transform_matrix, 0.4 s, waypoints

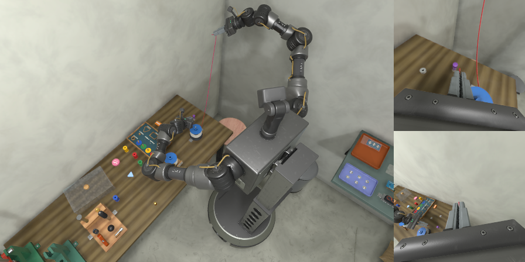R 699 -336 510, 65 56 -51, 65 -76 0, 3. L 566 14 112, 29 -73 -61, -93 -37 0, 3. Base. Camera -152 558 1392, 41 -34 -85, -68 -74 -3
right matrix: 0.386 0.651 0.653 0.699 0.335 -0.759 0.558 -0.336 0.859 0.004 -0.512 0.510; gripper: 0.003
left matrix: 0.229 -0.930 0.286 0.566 -0.571 -0.366 -0.735 0.014 0.789 0.005 -0.615 0.112; gripper: 0.003
base: 0.000 0.000 0.000

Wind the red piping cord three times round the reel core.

right matrix: 0.384 0.657 0.649 0.706 0.338 -0.754 0.564 -0.321 0.859 0.003 -0.511 0.480; gripper: 0.006
left matrix: 0.228 -0.930 0.289 0.490 -0.570 -0.368 -0.735 -0.039 0.789 0.003 -0.614 0.112; gripper: 0.006
